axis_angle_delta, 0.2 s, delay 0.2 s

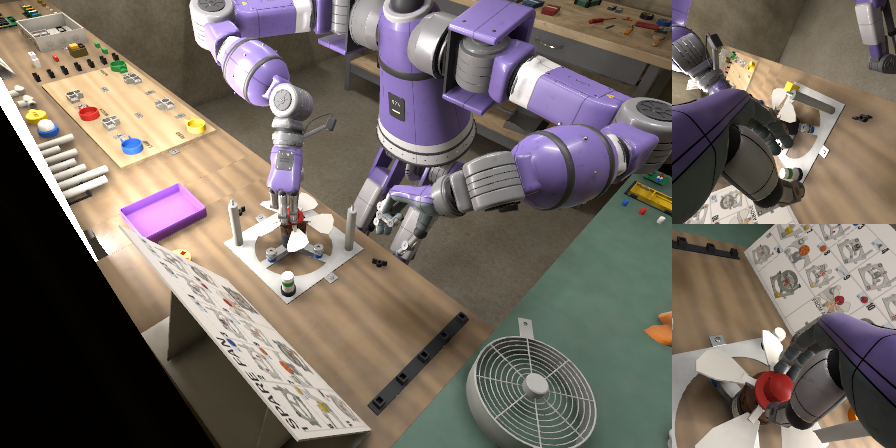R 423 41 113, -1 0 -100, 78 62 0, 32, tips 14 23 124, 24 70 126, 6 71 126, -10 40 66. L 391 283 193, 39 -13 -91, 32 95 0, 39, tips 15 -20 124, 24 -74 125, 6 -74 125, -10 -40 66. Base. Camera 841 566 727, -52 -49 -70, -72 70 4

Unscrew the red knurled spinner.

right position: 0.1 0.0 0.0; rotation: -0.01 0.00 -1.00 52.1; gripper: 2.5; thumb: 0.1 0.5 0.0; index: 0.0 -0.6 0.0; middle: 0.0 -0.6 0.0; ring: 0.0 0.0 0.0
left position: 0.0 0.0 0.0; gripper: 3.9; thumb: 0.0 0.0 0.0; index: 0.0 0.1 0.0; middle: 0.0 0.0 0.0; ring: 0.0 0.0 0.0
base: 0.0 0.0 0.0
